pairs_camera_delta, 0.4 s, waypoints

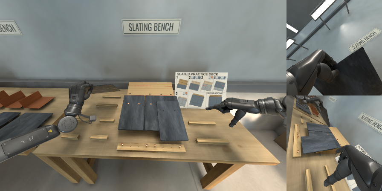R 373 102 469, -23 67 71, -70 -61 36, 72, tips 15 -12 123, 15 106 124, 6 44 75, -10 40 66, -22 38 60. L -299 -52 543, 5 -44 89, -3 89 45, 1, tips 16 -33 123, 21 -51 126, 3 -47 124, -12 -48 120, -27 -49 110. Base. Head 3 28. Camera 1330, -1 -83 -56

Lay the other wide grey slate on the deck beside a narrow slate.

R: position x=+0 y=+0 z=+0 rotation rx=+0.1 ry=+0.0 rz=+0.0 grip=-1 thumb thumb_x=+0 thumb_y=+0 thumb_z=+0 index index_x=+0 index_y=+0 index_z=+0 middle middle_x=+0 middle_y=+0 middle_z=-1 ring ring_x=+0 ring_y=+0 ring_z=+0 little little_x=+0 little_y=+0 little_z=+0 | L: position x=+51 y=+6 z=-76 rotation rx=+2.6 ry=+0.4 rz=+1.6 grip=-1 thumb thumb_x=+4 thumb_y=-36 thumb_z=-18 index index_x=-2 index_y=+24 index_z=-13 middle middle_x=+2 middle_y=+6 middle_z=-4 ring ring_x=+0 ring_y=+2 ring_z=-1 little little_x=+1 little_y=+3 little_z=-1 | base forward=+0 left=+0 turn_left=+0.0
